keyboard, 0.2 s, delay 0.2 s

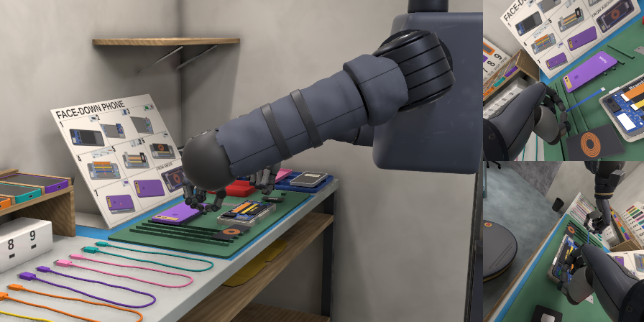R 65 401 1514, -3 100 -7, -40 -7 -91, 0, tips 17 40 105, 19 51 107, 7 44 68, -10 42 60, -22 40 54. L -83 388 1319, -3 100 5, 93 4 -37, 0, tips 18 -37 106, 19 -54 108, 7 -44 65, -10 -41 58, -21 -41 53. Base. Camera 1291, 0 20 98, 100 0 0

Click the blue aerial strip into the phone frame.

L> d31 f2 w26 k1 e1 j1
